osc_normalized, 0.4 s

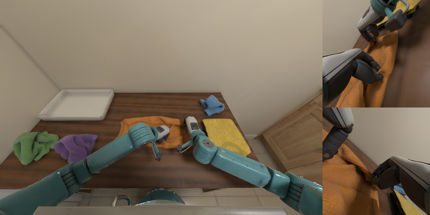R 476 -143 831, 48 0 -88, 88 0 48, 0, tips 17 44 122, 22 57 125, 4 53 124. L 392 -8 818, 0 0 -100, -77 64 0, 10, tips 15 -34 124, 21 -60 126, 4 -58 125. Base. Head 0 49. Camera 149 0 1353, 66 0 -75, 0 -100 0

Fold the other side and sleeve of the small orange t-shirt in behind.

[-0.009, 0.001, -0.011, 0.000, -0.025, 0.001, 1.00, 0.000, 0.000, 0.000, 0.000, 0.000, 0.000, 0.000, 0.000, 0.000, 0.000, 0.000, 0.000, 0.000, 0.000, 0.000, 0.76, 0.000, 0.014, 0.002, 0.000, -0.010, -0.004, 0.000, -0.018, 0.005, 0.000, 0.000, 0.000, 0.000, 0.000]
